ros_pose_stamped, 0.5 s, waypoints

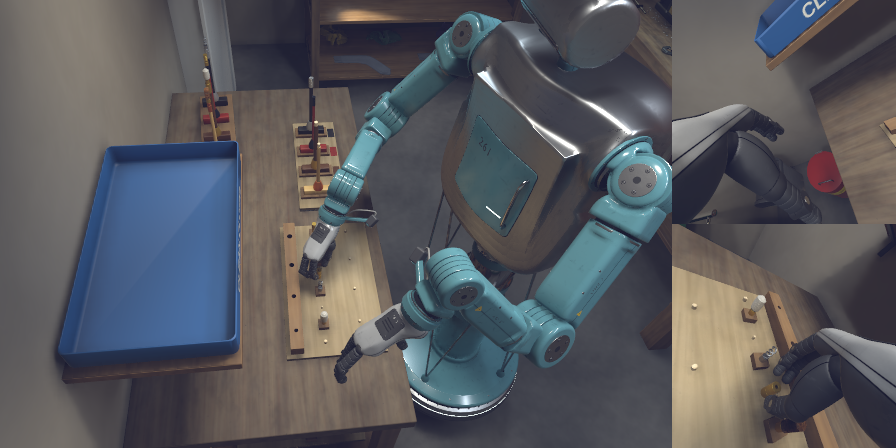R 474 -106 47, 0 0 -100, 91 41 0, 27, tips 15 25 124, 24 67 125, 6 67 125. L 537 247 292, 0 0 -100, -100 0 0, 96, tips 15 12 123, 21 -106 124, 4 -106 125. Base. Camera 782 552 1104, -30 -56 -77, -90 43 4
right_pose: {position: {x: 0.4738, y: -0.1058, z: 0.0467}, orientation: {x: -0.541, y: -0.841, z: 0.001, w: 0.001}}
right_gripper: {position: 0.0270}
right_thumb: {thumb_x: 0.0151, thumb_y: 0.0253, thumb_z: 0.1240}
right_index: {index_x: 0.0237, index_y: 0.0674, index_z: 0.1254}
right_middle: {middle_x: 0.0061, middle_y: 0.0672, middle_z: 0.1253}
left_pose: {position: {x: 0.5369, y: 0.2469, z: 0.2920}, orientation: {x: 0.707, y: -0.707, z: -0.002, w: 0.000}}
left_gripper: {position: 0.0960}
left_thumb: {thumb_x: 0.0152, thumb_y: 0.0120, thumb_z: 0.1231}
left_index: {index_x: 0.0212, index_y: -0.1057, index_z: 0.1242}
left_middle: {middle_x: 0.0041, middle_y: -0.1062, middle_z: 0.1253}
base: {forward: 0.0000, left: 0.0000, turn_left: 0.000}

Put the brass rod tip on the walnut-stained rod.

right_pose: {position: {x: 0.4738, y: -0.1058, z: 0.0397}, orientation: {x: -0.541, y: -0.841, z: 0.000, w: 0.001}}
right_gripper: {position: 0.0125}
right_thumb: {thumb_x: 0.0152, thumb_y: 0.0316, thumb_z: 0.1241}
right_index: {index_x: 0.0238, index_y: 0.0579, index_z: 0.1255}
right_middle: {middle_x: 0.0061, middle_y: 0.0577, middle_z: 0.1254}
left_pose: {position: {x: 0.5366, y: 0.2471, z: 0.2922}, orientation: {x: 0.707, y: -0.707, z: -0.002, w: 0.000}}
base: {forward: -0.0001, left: -0.0001, turn_left: 0.000}
